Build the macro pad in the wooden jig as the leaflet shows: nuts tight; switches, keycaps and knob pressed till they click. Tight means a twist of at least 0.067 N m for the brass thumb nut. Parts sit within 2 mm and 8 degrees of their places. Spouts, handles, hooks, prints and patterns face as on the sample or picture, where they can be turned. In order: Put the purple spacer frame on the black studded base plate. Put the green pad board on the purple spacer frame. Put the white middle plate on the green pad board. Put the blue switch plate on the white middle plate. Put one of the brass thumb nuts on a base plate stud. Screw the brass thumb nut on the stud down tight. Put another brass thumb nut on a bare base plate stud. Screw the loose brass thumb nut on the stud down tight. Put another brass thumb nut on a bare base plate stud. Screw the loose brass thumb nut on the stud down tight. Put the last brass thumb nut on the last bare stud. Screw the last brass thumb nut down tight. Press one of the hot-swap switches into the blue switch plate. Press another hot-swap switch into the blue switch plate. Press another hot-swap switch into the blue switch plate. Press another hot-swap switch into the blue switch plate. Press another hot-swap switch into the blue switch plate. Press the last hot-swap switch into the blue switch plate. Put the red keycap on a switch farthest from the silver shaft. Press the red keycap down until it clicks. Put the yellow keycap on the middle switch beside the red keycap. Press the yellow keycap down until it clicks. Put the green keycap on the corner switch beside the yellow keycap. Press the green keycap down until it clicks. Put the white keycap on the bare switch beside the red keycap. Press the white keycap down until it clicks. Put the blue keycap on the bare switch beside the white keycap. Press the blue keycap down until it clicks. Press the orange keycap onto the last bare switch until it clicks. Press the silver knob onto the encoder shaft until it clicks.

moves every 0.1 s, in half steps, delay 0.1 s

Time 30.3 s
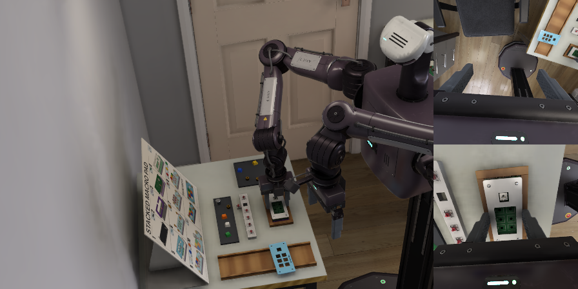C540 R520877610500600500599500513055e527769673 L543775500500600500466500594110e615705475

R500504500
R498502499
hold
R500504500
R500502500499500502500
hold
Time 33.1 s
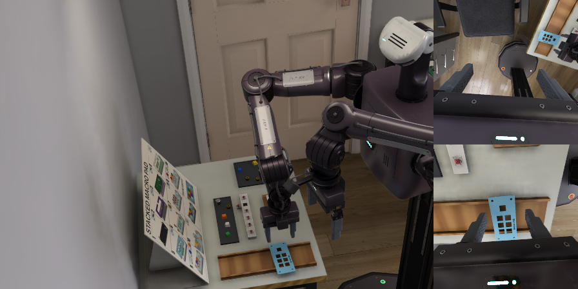C540 R520867563500600501598500518066e511769630 L543775500500600500466500594110e615705475

R500538479498500499500
R501524498
R501512504
hold
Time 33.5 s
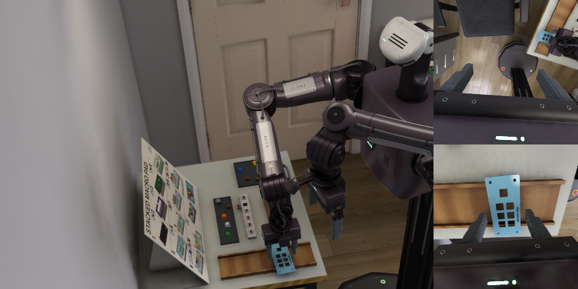C540 R520875556500600500598500518066e512774622 L543776500500600500466500594110e615705475

hold
hold
hold
R501498503
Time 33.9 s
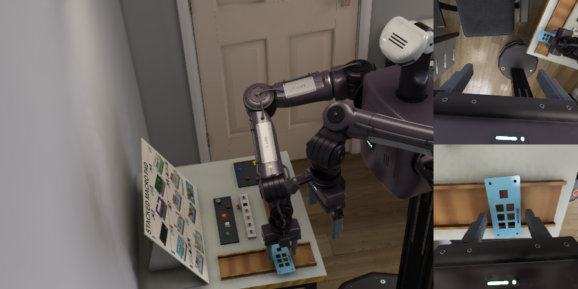C540 R520875556500600500598500518066e512775622 L543775500500600500466500594110e615705475

R501498504
hold
hold
hold
R501504503
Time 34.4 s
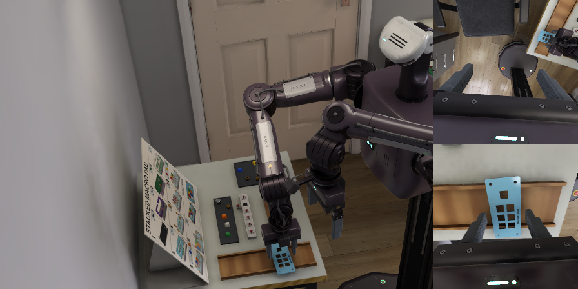C540 R520875556500600500598500518066e512775622 L543775500500600500466500594110e615705475

R501508503
R501512503
R501514503
R502512501
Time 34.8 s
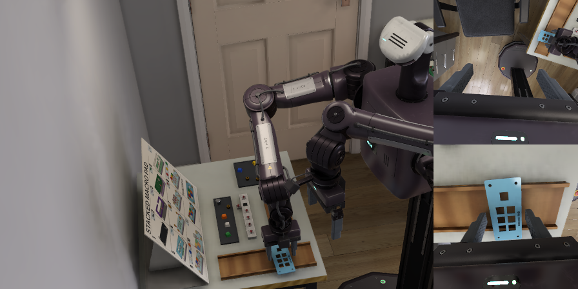C540 R520878556500600500598500518066e512776622 L543775500500600500466500594110e615705475

R502508501
hold
hold
R501498503500500500481
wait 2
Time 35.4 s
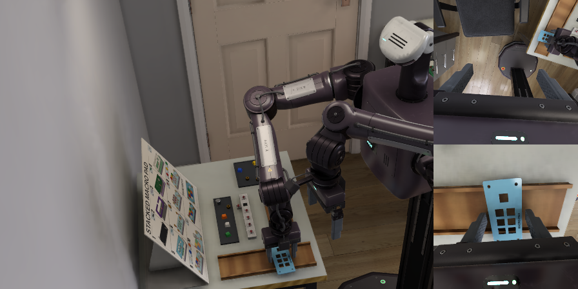C540 R520879556500600500598500518066e512777622 L543775500500600500466500594110e615705475

hold
hold
hold
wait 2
R501482503
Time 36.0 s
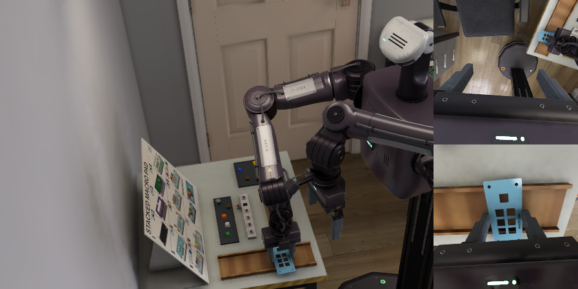C540 R520879556500600500598500518055e512777622 L543775500500600500466500594110e615705475

R501464509e496476511
R502454534e495466536
R502454566500502500500
R503470595
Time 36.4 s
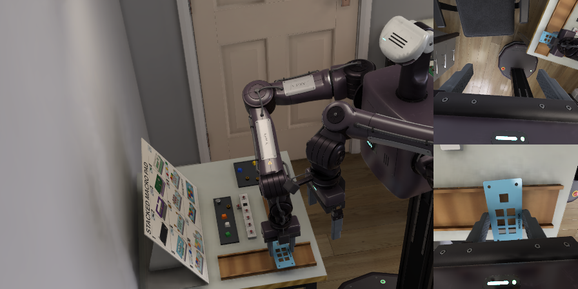C540 R520873560500600500598500518055e511772626 L543776500500600500466500594110e615705475

R502488614500504500500
R503500623
R503500623500502500500e538486611
R502500620500504500500e550484608
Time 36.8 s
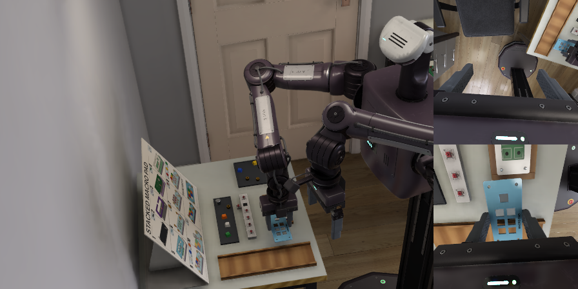C540 R520869583500600500599500516055e515769650 L543775500500600500466500594110e615705475

R502502612
R504512587502502501500
R501522561502502501500
R500522532
